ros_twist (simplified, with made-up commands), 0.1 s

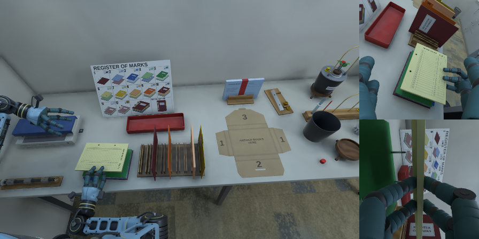R 403 -21 93, 100 1 -1, 1 0 100, 1, tips 19 -8 130, 19 9 130, -19 8 131, -19 -8 130. L 553 118 240, -1 -87 -49, -87 -24 43, 112, tips 19 66 131, 19 -66 131, -19 -66 131, -19 66 131. Base. Camera 106 -427 909, 58 6 -81, 6 -100 -3

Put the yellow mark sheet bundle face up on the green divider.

right_twist: {linear: {x: 0.001, y: -0.002, z: -0.038}, angular: {x: -0.04, y: 0.01, z: -0.04}}
right_gripper: {position: 0.000}
right_thumb: {thumb_x: 0.000, thumb_y: 0.000, thumb_z: 0.000}
right_index: {index_x: 0.000, index_y: 0.000, index_z: 0.000}
right_middle: {middle_x: 0.000, middle_y: 0.000, middle_z: 0.000}
right_ring: {ring_x: 0.000, ring_y: 0.000, ring_z: 0.000}
left_twist: {linear: {x: 0.000, y: 0.000, z: 0.000}, angular: {x: 0.00, y: 0.00, z: 0.00}}
left_gripper: {position: 0.112}
left_thumb: {thumb_x: 0.000, thumb_y: 0.000, thumb_z: 0.000}
left_index: {index_x: 0.000, index_y: 0.000, index_z: 0.000}
left_middle: {middle_x: 0.000, middle_y: 0.000, middle_z: 0.000}
left_ring: {ring_x: 0.000, ring_y: 0.000, ring_z: 0.000}
cmd_vel: {linear: {x: 0.000, y: 0.000}, angular: {z: 0.00}}
